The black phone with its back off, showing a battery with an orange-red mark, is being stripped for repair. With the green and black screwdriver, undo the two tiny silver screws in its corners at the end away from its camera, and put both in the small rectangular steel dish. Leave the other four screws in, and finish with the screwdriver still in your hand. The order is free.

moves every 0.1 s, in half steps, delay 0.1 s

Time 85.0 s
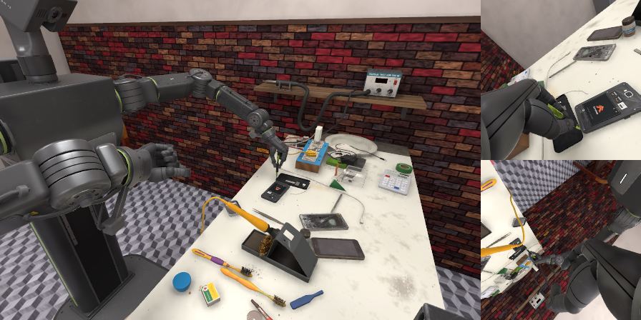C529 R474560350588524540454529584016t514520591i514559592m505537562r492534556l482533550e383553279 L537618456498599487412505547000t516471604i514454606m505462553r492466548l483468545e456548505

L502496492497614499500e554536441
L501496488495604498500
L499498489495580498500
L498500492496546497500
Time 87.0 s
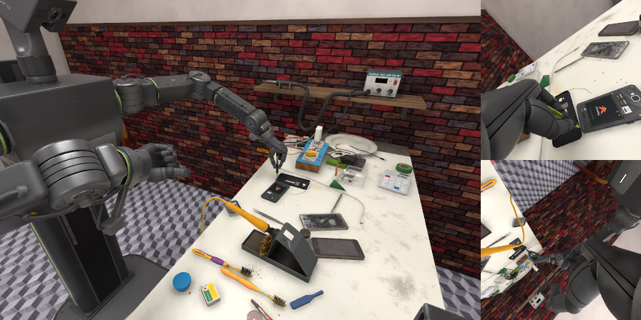C529 R474560350588524540454529584016t514520591i514559592m505537562r492534556l482533550e383553279 L537619456501599486403505524000t516471604i514455606m505462553r492466548l483468545e454550506

L495500498500386496500
L496500497500374496500
L495500496500368496500e569504433
L494500494500368496500
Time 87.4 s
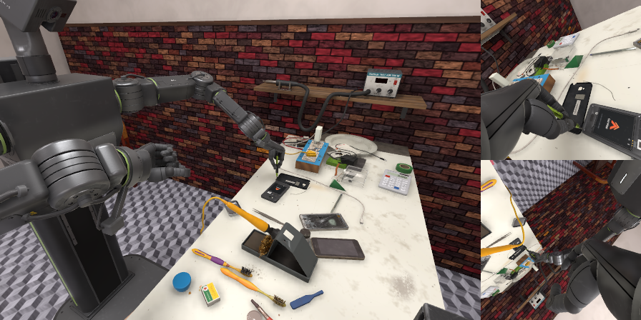C529 R474560350588524540454529584016t514520591i514559592m505537562r492534556l482533550e383553279 L536619456510599489408505461000t516471604i514455606m505462553r492466548l483468545e458550503

L492502493502382499500e579480407
Re500498500 L493502492502398499500e575448396
L496498497503428501500e561438408
L499494503504456498500
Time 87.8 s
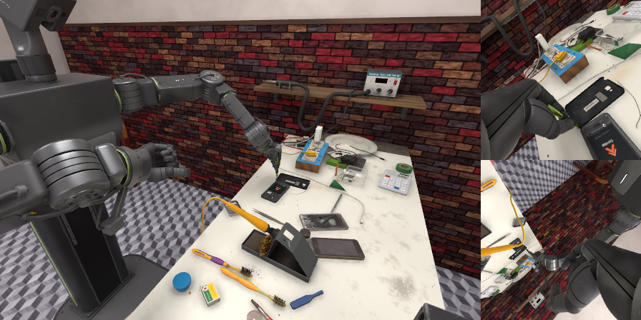C529 R474560350588524540454529584016t514520591i514559592m505537562r492534556l482533550e383552279 L535619455515599496450505414000t516471604i514455606m505462553r492466548l483468545e469547490

L501492506504490500500
L498490505502520499500
L500488504500558500500
L499492503500598500500e442520586
